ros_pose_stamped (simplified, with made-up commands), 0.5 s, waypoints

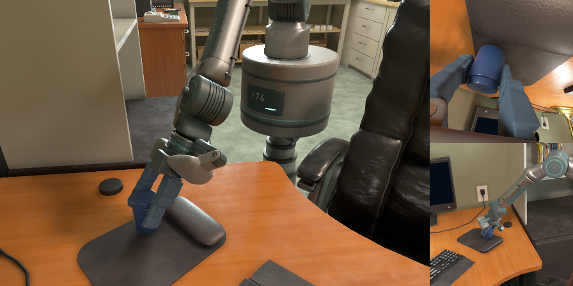R 807 135 41, 53 -13 -84, 24 97 0, 52. Camera 1096 528 468, -68 -55 -48, -63 78 -1
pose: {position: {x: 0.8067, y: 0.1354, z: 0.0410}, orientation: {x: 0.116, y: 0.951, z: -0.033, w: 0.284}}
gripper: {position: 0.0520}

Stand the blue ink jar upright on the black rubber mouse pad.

pose: {position: {x: 0.8062, y: 0.1352, z: 0.0327}, orientation: {x: 0.116, y: 0.951, z: -0.034, w: 0.284}}
gripper: {position: 0.0430}
